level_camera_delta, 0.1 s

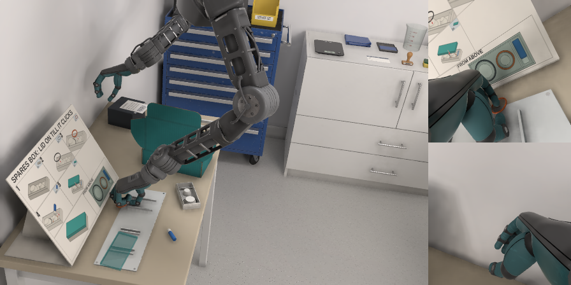R -326 828 1628, -25 93 -28, -96 -21 17, 26, tips 15 27 125, 21 67 125, 4 67 125, -13 68 121. L -194 1016 1246, -10 99 -2, 99 10 13, 6, tips 17 -32 106, 18 -62 108, 6 -43 74, -10 -40 66. Base. Camera 1017, 4 52 85, 100 -9 0

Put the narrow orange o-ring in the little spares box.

R500500499500500500501t500500500i500500500m500500500r500500500 L501506500500500500501t500500500i500500500m500500500r500500500 B500500500
